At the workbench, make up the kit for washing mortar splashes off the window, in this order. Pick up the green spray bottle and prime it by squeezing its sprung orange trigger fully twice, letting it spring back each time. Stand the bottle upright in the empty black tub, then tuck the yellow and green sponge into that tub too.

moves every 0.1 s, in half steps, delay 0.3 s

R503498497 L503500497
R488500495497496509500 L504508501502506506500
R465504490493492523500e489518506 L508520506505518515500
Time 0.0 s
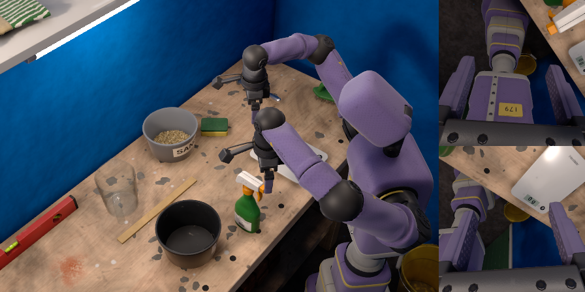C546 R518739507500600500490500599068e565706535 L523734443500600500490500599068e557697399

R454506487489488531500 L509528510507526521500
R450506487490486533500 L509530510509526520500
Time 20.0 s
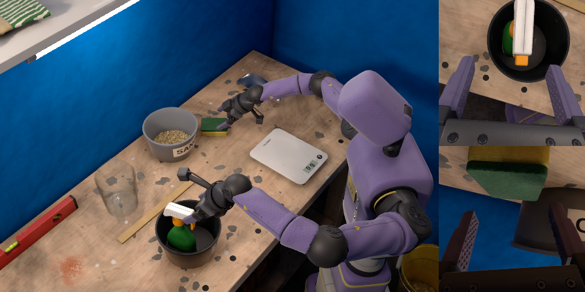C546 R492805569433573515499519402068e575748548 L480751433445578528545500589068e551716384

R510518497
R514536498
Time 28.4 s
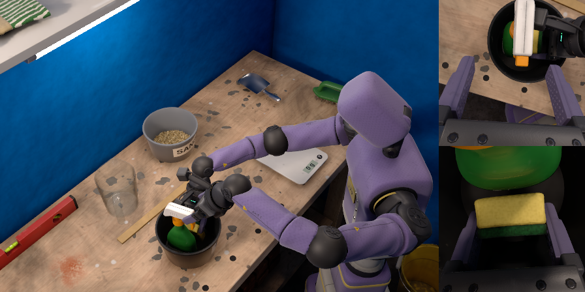C546 R474802454479587455409500541054e536758499 L479751433445578528545500589068e550715385

R506494500
R509476501
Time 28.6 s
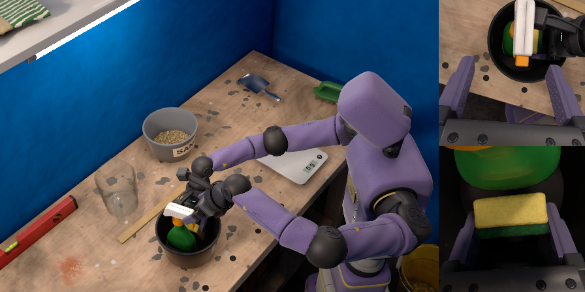C546 R474802454479587455409500541057e536758498 L479751433445578528545500589068e550715385

R510454505
R510430511
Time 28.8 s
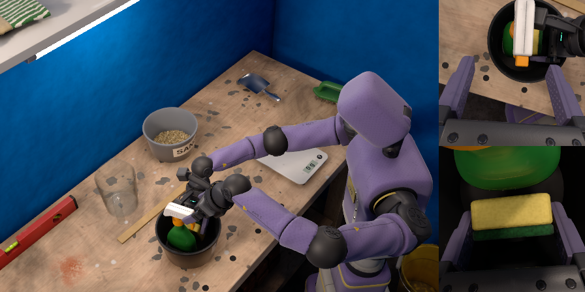C546 R474802454479587455409500541068e536758498 L479751433445578528545500589068e550715385

R512412517
R519408532
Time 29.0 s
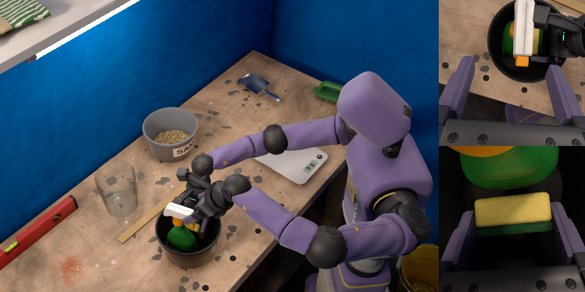C546 R474798454479587455409500541068e536757499 L479751433445578528545500589068e550715385

R525412546
R529422550
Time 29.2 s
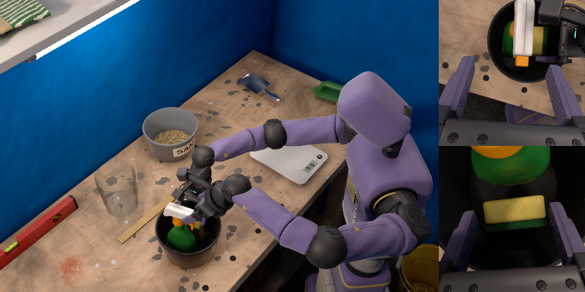C546 R475790456479587455409500541068e535754502 L479751433445578528545500589068e550715385

R525436546
R517462526
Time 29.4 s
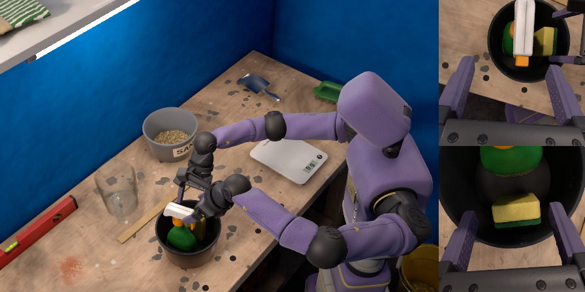C546 R476780460479587455409499541068e536751506 L479751433445578528545500589068e550715385

hold
R504498499
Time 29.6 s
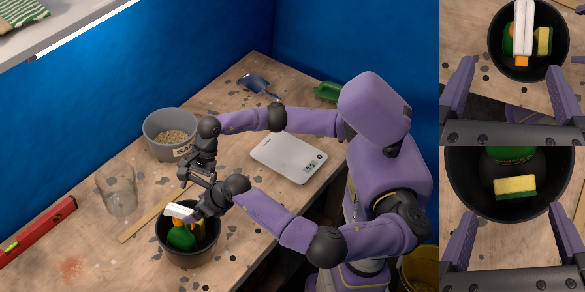C546 R479772465479587455409499541068e537748512 L479751433445578528545500589068e550715385

hold
hold
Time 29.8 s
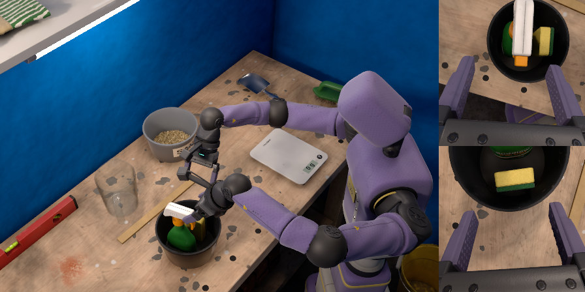C546 R480769468479587455409500541068e538746515 L479751433445578528545500589068e550715385

hold
hold
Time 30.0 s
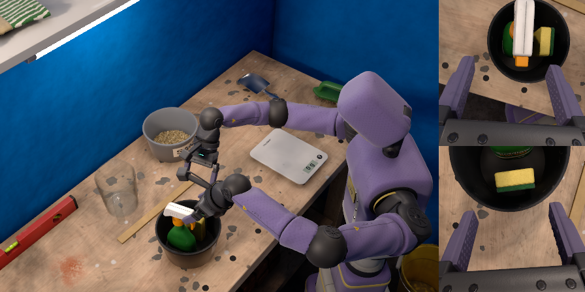C546 R480769468479587455409500541068e537746515 L479751433445578528545500589068e550715385

hold
hold
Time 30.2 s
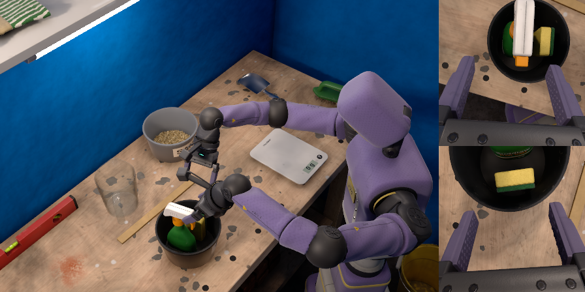C546 R480769468479587455409500541068e538746515 L479751433445578528545500589068e550715385

hold
hold
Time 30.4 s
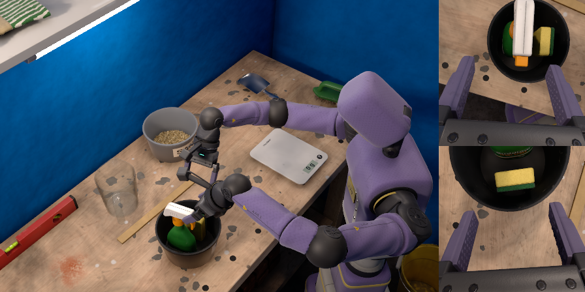C546 R480769468479587455409500541068e538746515 L479751433445578528545500589068e550715385

hold
hold
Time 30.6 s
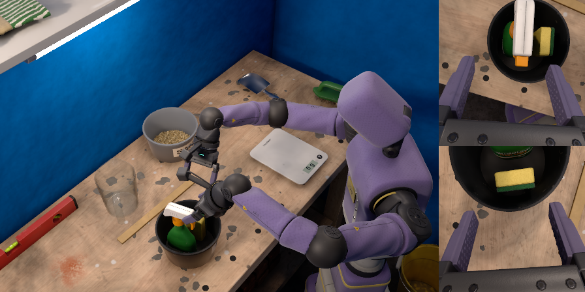C546 R480769468479587455409500541068e538746515 L479751433445578528545500589068e550715385

hold
hold
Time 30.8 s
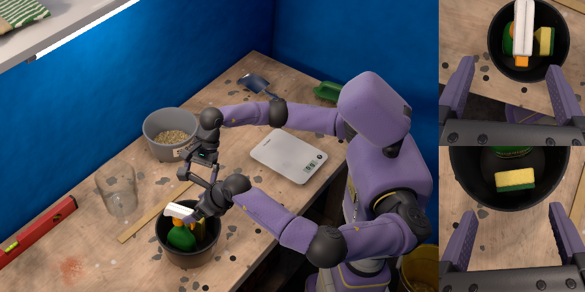C546 R480769468479587455409500541068e538746515 L479751433445578528545500589068e550715385

done
